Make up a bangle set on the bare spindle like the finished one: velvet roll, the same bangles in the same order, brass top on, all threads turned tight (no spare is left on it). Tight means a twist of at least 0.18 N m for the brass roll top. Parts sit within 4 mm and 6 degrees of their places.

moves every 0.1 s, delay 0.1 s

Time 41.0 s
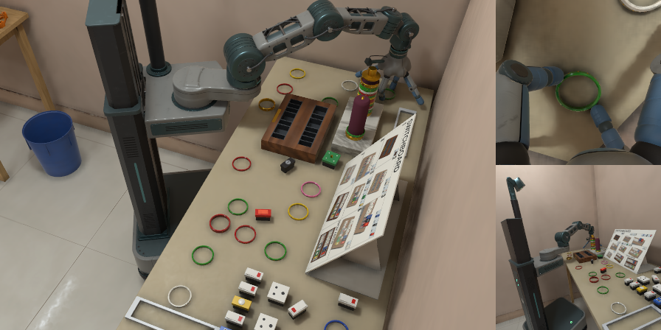C548 R628779593500600500563500577056t500462658i624500638m500537657r376500638e560698576

Rt500503499i495500504m500495499r505500504
Rt500503500m500497500
hold
Ri496500503r504500503
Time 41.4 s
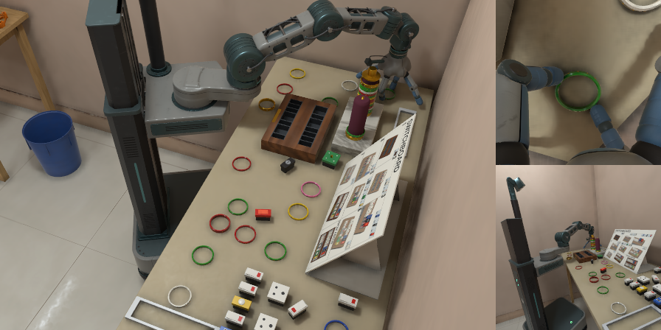C548 R628779593500600500563500578055t500462657i619500642m500536657r381500642e560698576

hold
R500503500i496500503m500496499r504500503
R500499500
R500495500
R500491501i499500501r501500501
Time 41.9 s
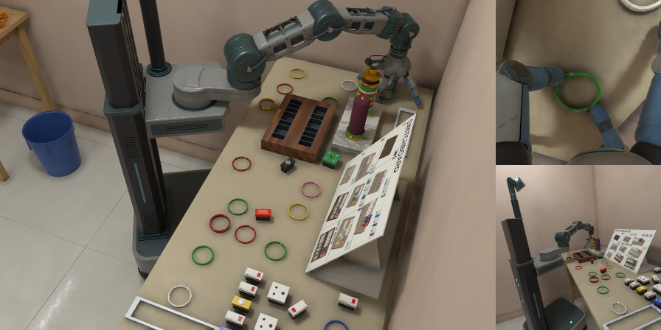C548 R628779593500600500563500578055t500463657i615500645m500536657r385500645e560698576

R500485499
R501478497
R501468490500502500500
R501459483500504500500
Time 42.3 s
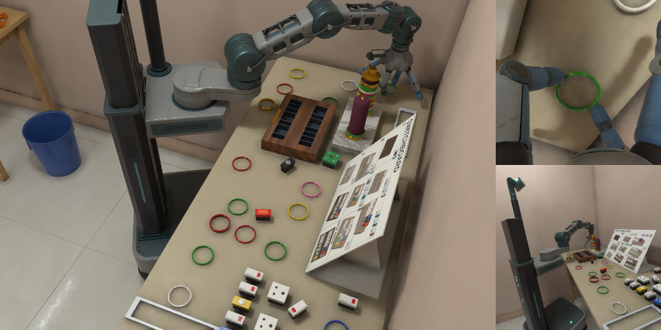C548 R628771592500600500563500577054t500463657i614500646m500536657r386500646e559695576

R500455475500505500500
R499455470500505501500
R496457465500506501500
R494459463500506500500
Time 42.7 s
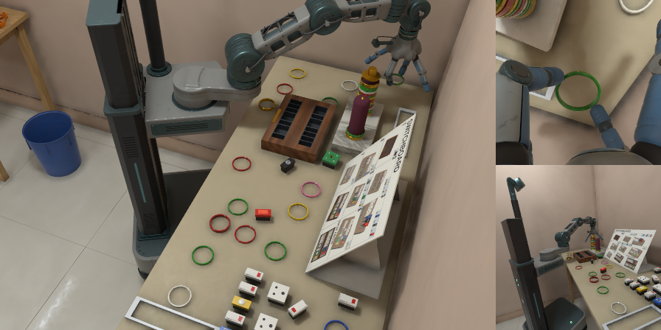C548 R628753581500600500569500573054t500463657i614500646m500536657r386500646e557689571

R490462461500505500500
R487465459500505501500
R483468459500505501500e485479483
R479470458500506501500e480476485
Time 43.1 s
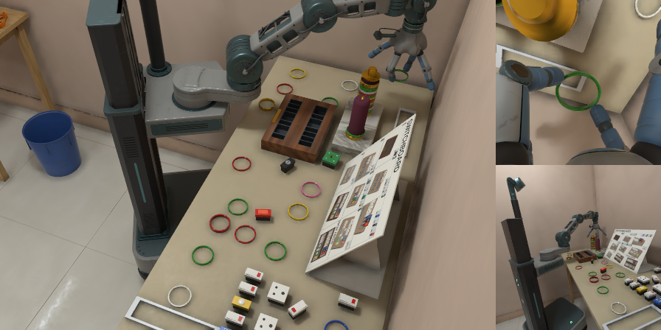C548 R623737565500600500574500567054t500463657i614500646m500536657r386500646e552681562

R474473459500506500500e476474485
R470478459500505500500e472475483
R465484461500505501500e468476484
R461489463500505501500
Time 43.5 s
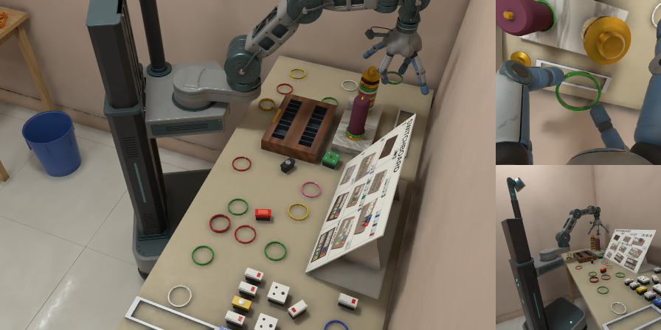C548 R612727547501600500579499561054t500463657i614500646m500536657r386500646e541670555

R458496467500505501500
R456504472500505501500
R462510480500504501500
R474513488
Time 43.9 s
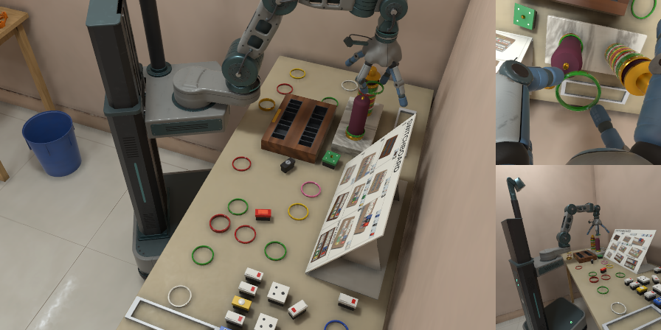C548 R594726534500600500584499555054t500463657i614500646m500536657r386500646e525660550

R486511494
hold
hold
hold
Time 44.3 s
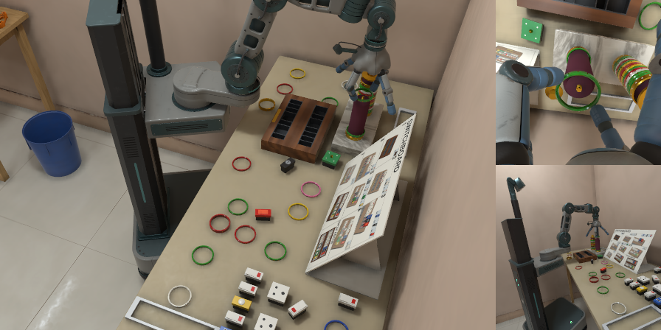C548 R588730532500600500584500554054t500463657i614500646m500536657r386500646e519658550

hold
hold
R500509501
R501518501
R501526501
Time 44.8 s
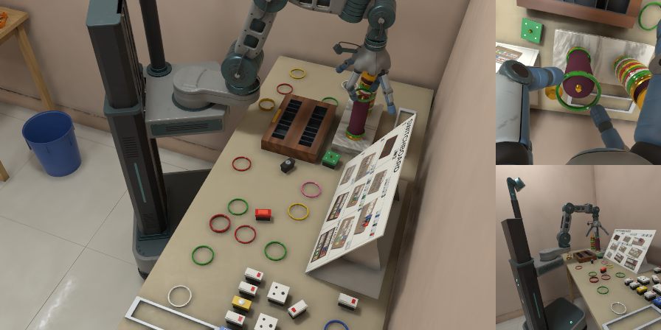C548 R588731532500600500584500554054t500463657i614500646m500536657r386500646e519658550

R500531500
R499539500
R500544500
R500540500
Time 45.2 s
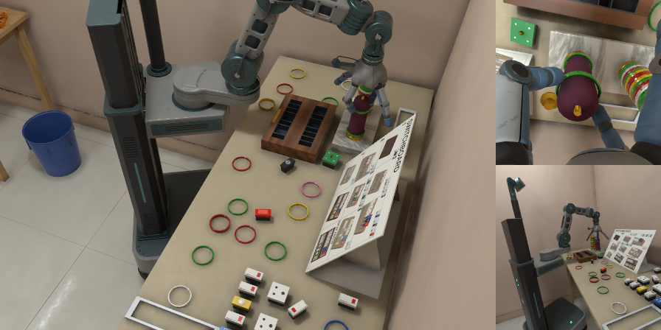C548 R588744533499600500584500554054t500463657i614500646m500536657r386500646e522659549

R500530500m500497499
R499516500t500501500m500499500
R499507500t500499500m500501500
Rt500497500m500503500
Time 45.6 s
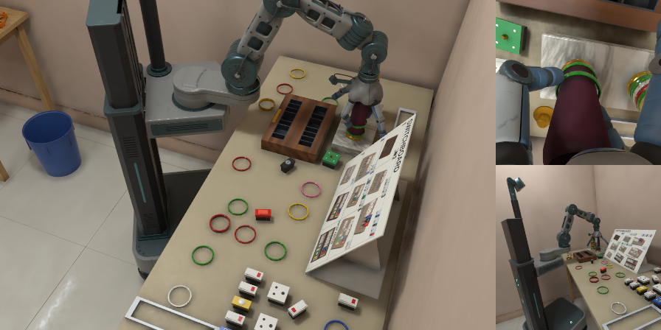C548 R588758533499600500584500554055t500463657i614500646m500536657r386500646e526661548

Rt500496500m500504500
Ri502500498m500504500r498500498
Ri506500495r494500495
R500498500t500499500i508500494r492500494
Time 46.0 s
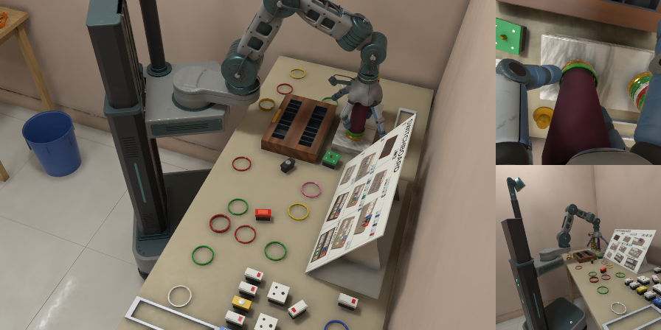C548 R588758533500600500584500554062t500459658i614500646m500540657r386500646e526661548

R500487500
R500474500i504500496r496500496
R500459500i502500498r498500498
R500451500i502500498
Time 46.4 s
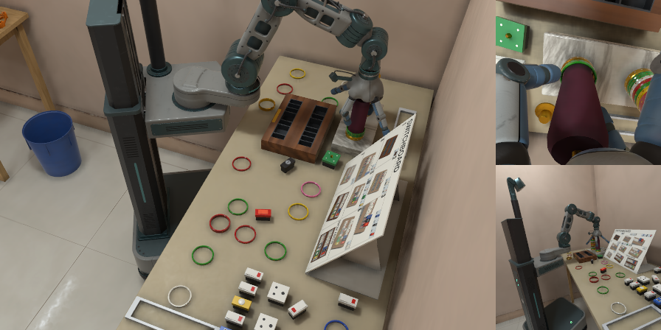C548 R588753533500600500584500554065t500458658i622500640m500542657r378500640e524660549

R500452503
R501457508r499500499
R503462520
R503466532500499500500
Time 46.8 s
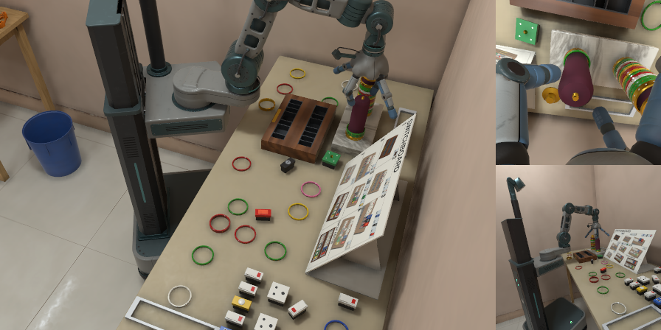C548 R588733534500600500584500554065t500458658i624500638m500542657r376500638e519658551

R504474544500498500500
R505482552500498501500
R506492556500498501500
R505501556500498500500
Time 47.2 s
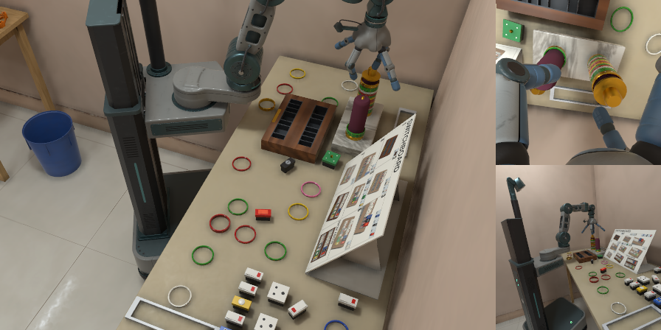C548 R591721554500600500583500556065t500458658i624500638m500542657r376500638e519657560

R504510555500498500500
R505517554500498500500
R505524551500498500500
R504530548501498500500
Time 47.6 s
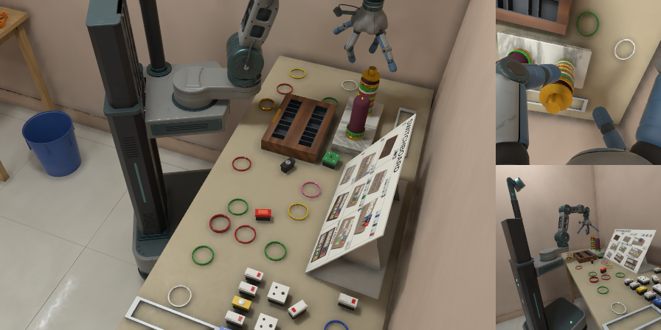C548 R593725574500600499582501558065t500458658i624500638m500542657r376500638e521658568

R504535544501498500500
R504540540
R503544535500498499500
R502548530501498499500
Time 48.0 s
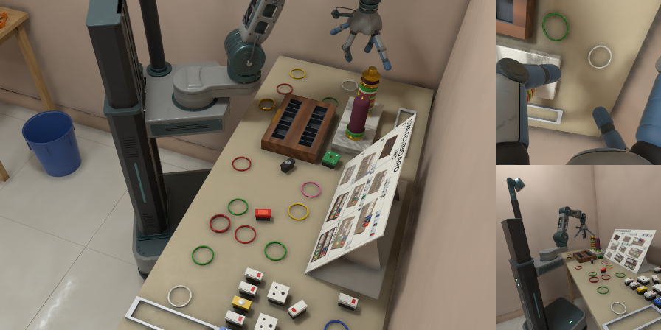C548 R595739593499600500580501560065t500458658i624500638m500542657r376500638e527661577

R502550523501498499500
R502550516
R501541509500499499500
R500529504
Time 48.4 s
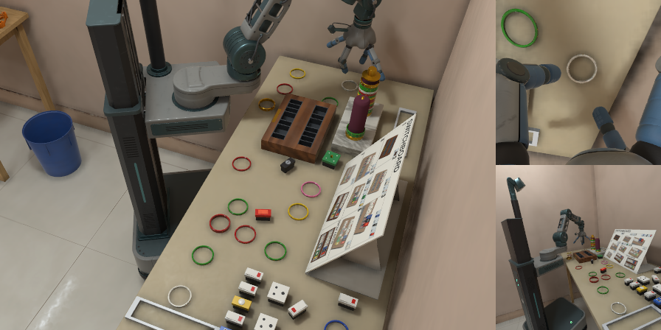C548 R596760604499600500579501562065t500458658i624500638m500542657r376500638e534665584

R500515501
hold
R500500499
hold
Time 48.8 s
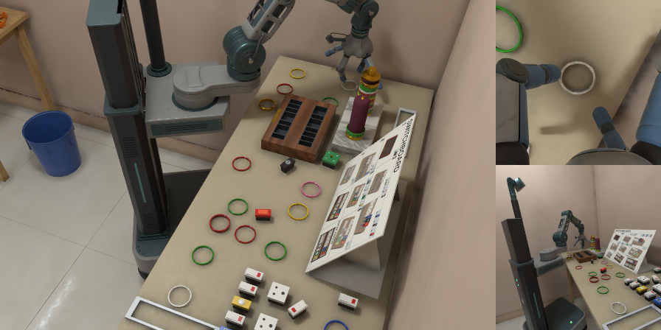C548 R596768605500600500578500562065t500458658i624500638m500542657r376500638e536667585

hold
hold
R500510500500501500500t500503499i499500501m500497499r501500501
R500520499500502500500i496500504m500496499r504500503
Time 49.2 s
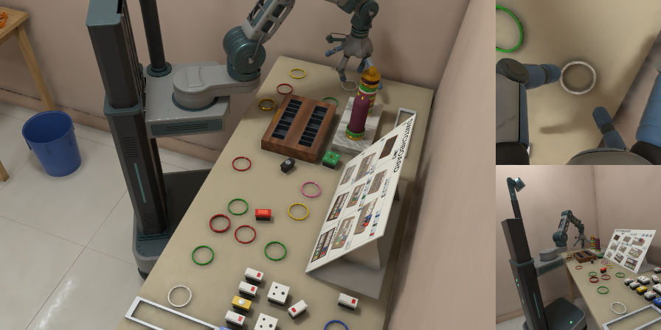C548 R596768605500600500578500562065t500458658i624500638m500542657r376500638e536667585

R500524499500503500500t500502500i500500501m500497500r501500501
R500521499t500501500i497500503m500497500r503500503
R499516500t500499501i502500498m500502501r498500498
R500512500t500504500m500496500
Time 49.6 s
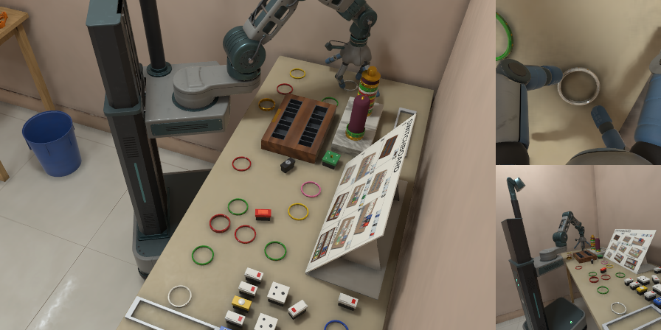C548 R596777605500600500580500559058t500461657i622500640m500538657r378500640e540670586

R500508500
R500506500t500501500m500499500
Rt500502499i499500501m500497499r500500501
Ri497500503r502500502
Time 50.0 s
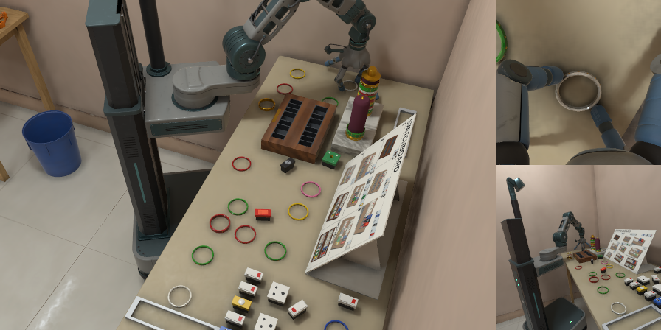C548 R596779605500600500580500559057t500461657i624500638m500538657r376500638e541671587

Ri496500503r504500504
Ri496500503r507500506
Ri497500503r507500505
Ri495500504r505500504
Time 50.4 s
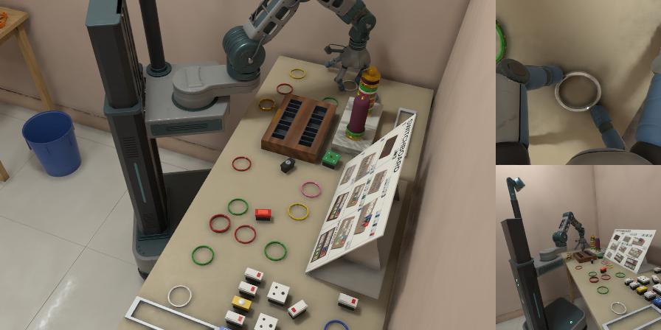C548 R596779605500600500580500559057t500461657i620500642m500537657r380500642e541671587

hold
R500504500i498500502r502500502
R500501500i498500501
R500496500
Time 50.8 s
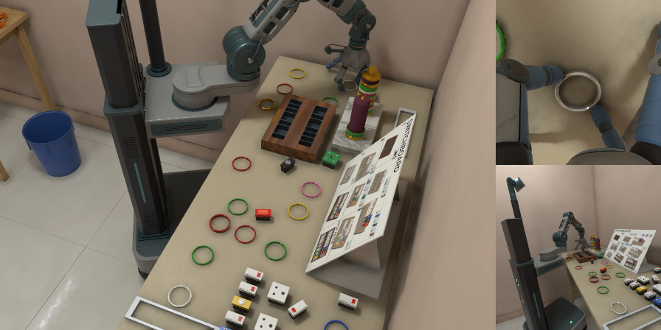C548 R596779605500600500580500559057t500461657i616500645m500537657r385500646e541671587

R500492500
R500488500t500502500r499500499
R500483499
R500475499
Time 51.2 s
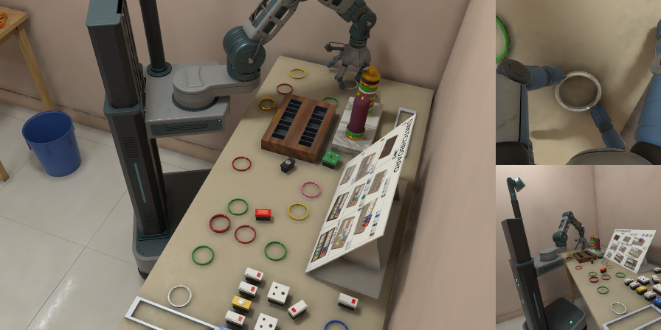C548 R596777605500600500580500560057t500462657i614500646m500538657r386500646e540670586

R499463497500501500500r501500501
R499454495
R500449491500501501500
R499449487500501501500m500496500r499500499
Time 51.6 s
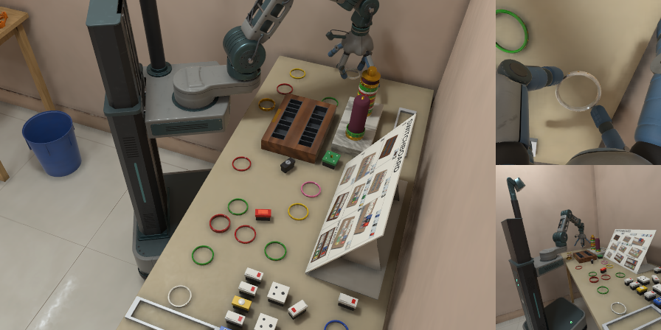C548 R596762604501600500581499559057t500462657i614500646m500538657r386500646e534665584

R499450481r498500498
R498452477500501501500
R498456471500502501500t500502500m500496499r501500501
R497460465
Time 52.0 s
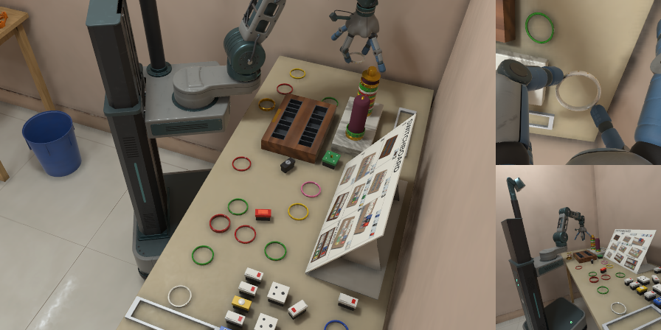C548 R595741597500600500582500558056t500462657i614500646m500537658r385500645e527661578

R496465460
R496470456500501500500t500503500r499500499
R496477452t500503499r497500497
R496483449
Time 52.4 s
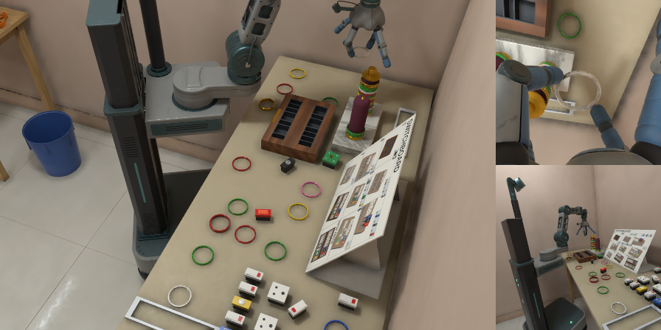C548 R593725580500600501583499556056t500462658i614500646m500537657r386500647e522658570

R495490447499501501500m500496499r501500501
R495496447
R495502448500502500500
R495507448r499500499
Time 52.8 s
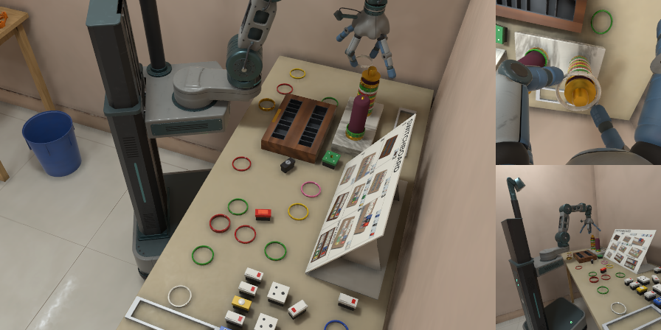C548 R591720558500600500583500556056t500462657i614500646m500537658r385500646e519657561

R496512450r497500497
R496517455499501500500
R497519468r502500501
R498517481
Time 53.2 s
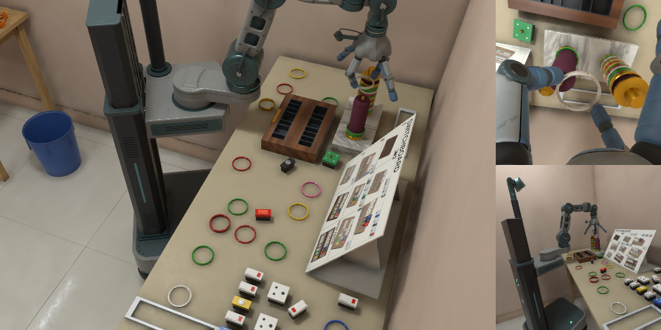C548 R589725537500600500584500554056t500462657i614500646m500537658r383500644e518657552

R499510492
hold
hold
hold
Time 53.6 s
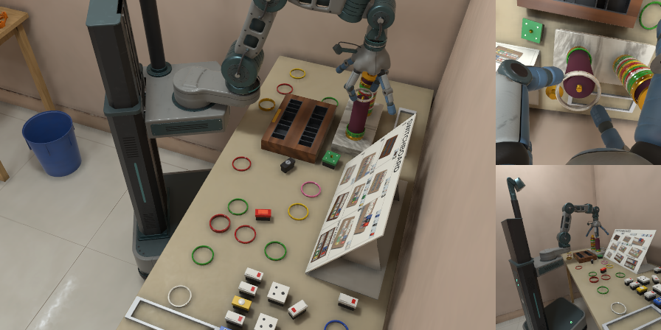C548 R588730532500600500584500554056t500462657i614500646m500537658r386500646e518658550

hold
hold
R501508501
R501518501
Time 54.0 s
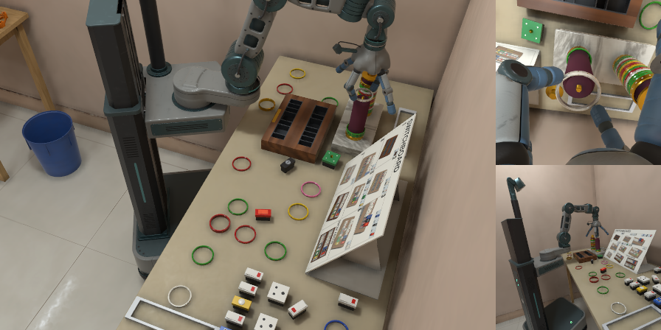C548 R588730532500600500584500554056t500462657i614500646m500537658r386500646e518658550

R501526500
R500532500
R500539500
R500544500
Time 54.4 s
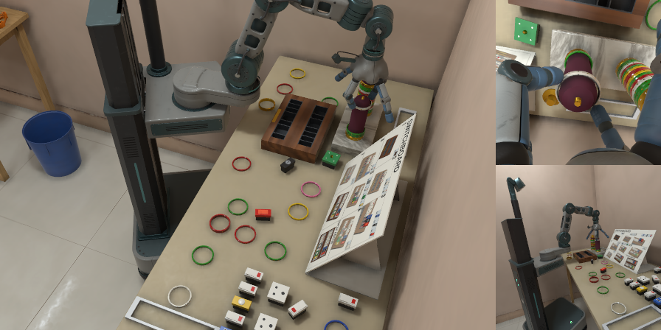C548 R589740533500600500584500554056t500462657i614500646m500537658r386500646e520658550

R500539500
R500530500t500502500
R500517500t500501500m500499500
R500507500t500499500m500501500
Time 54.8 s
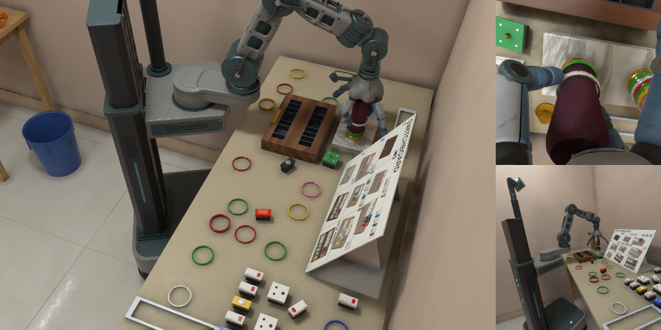C548 R589757533500600500584500554056t500462657i614500646m500537658r386500646e526661549

Rt500497500m500503500
Rt500497500m500503500
Ri503500498m500504500r497500498
Ri506500495r494500495
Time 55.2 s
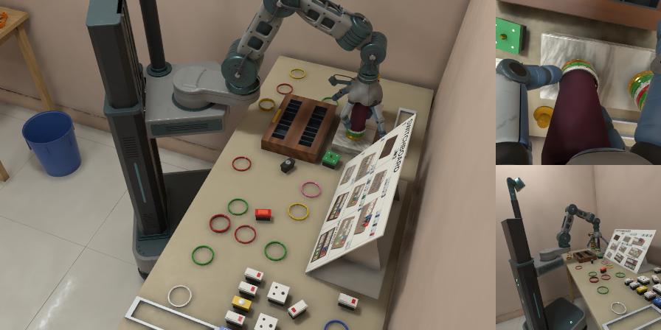C548 R589758533500600500584500554061t500459657i614500646m500540658r386500646e526661549

R500498500i508500494r493500494
R500487500i507500495r494500495
R500473500
R499458500i502500498
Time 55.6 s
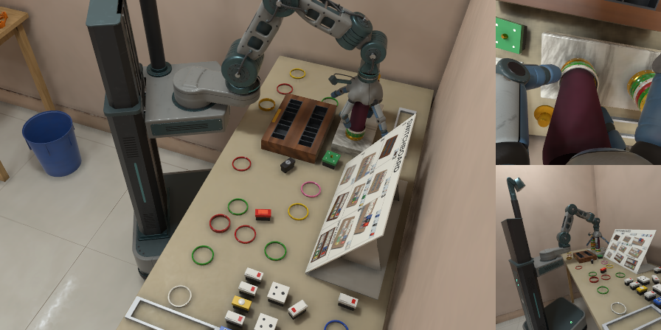C548 R589756533500600500584500554065t500459657i622500640m500542658r379500641e525660549

R499449500r498500499
R498450502501499501500
R496457506
R489469513500498501500
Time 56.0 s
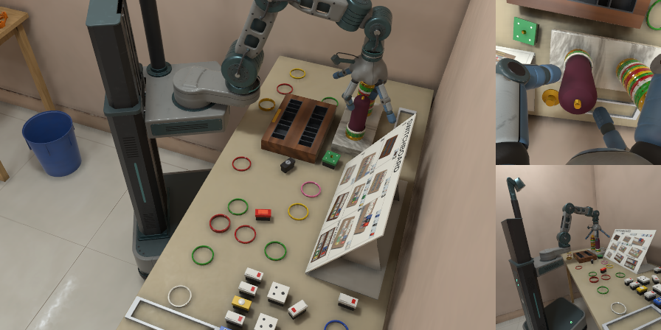C548 R588734533500600500584500554065t500458657i624500639m500542658r376500638e518658551

R482478523500496500500
R474489534500495500500
R468499541500494501500
R465507544500494501500
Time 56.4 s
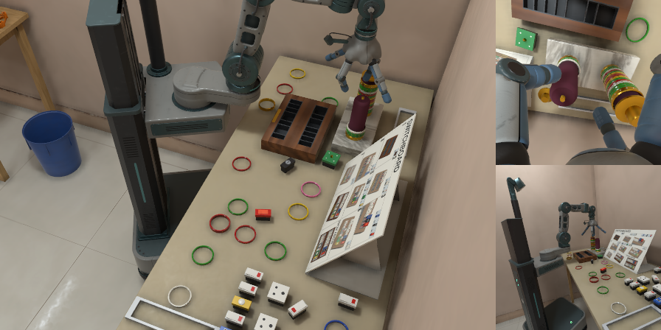C548 R581727542501600500581499558065t500458657i624500639m500542658r376500638e510655555

R464513544500494501500
R465517543500494501500
R466520543501494501500
R466523542501494501500
